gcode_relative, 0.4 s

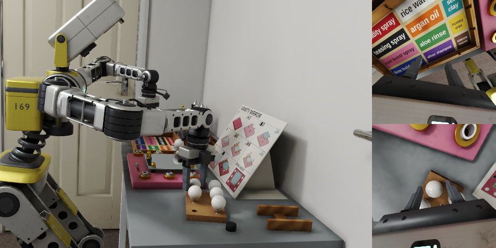R 467 -279 48, 0 0 -100, 87 50 0, 57. L 369 299 122, -1 0 -100, -65 -76 0, 58. Base. Camera 205 -1303 430, 21 96 -18, 98 -19 8

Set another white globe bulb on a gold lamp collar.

T1 G91 G1 X0.0 Y0.0 Z0.0 A0.0 B0.0 C0.0 S33.7
